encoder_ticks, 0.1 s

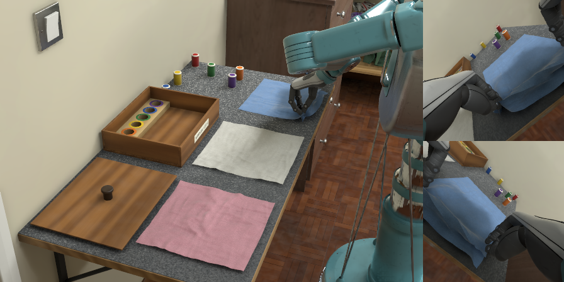R joints 27 61 -65 127 7 -65 75, 372 -245 34, 0 0 -100, 100 1 0, 0, tips 14 37 123, 22 50 126, 4 51 125. L joints 73 1 -115 101 27 -87 117, 373 -46 34, 1 0 -100, -100 -1 -1, 0, tips 14 -42 124, 23 -51 126, 5 -49 125. Torso joints 336. Base. Camera 101 1450 845, 30 -79 -53, -93 -36 1
2357,2744,1311,3496,2131,1307,2898,0,14,37,123,22,50,126,4,51,125,2884,2063,740,3202,2352,1057,3379,0,14,-42,124,23,-51,126,5,-49,125,336,0,0,2048

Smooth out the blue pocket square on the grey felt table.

2358,2743,1311,3496,2130,1306,2898,15,14,29,124,22,64,127,4,63,126,2884,2063,740,3202,2352,1057,3379,0,19,-73,108,18,-27,113,5,-41,120,336,0,0,2048
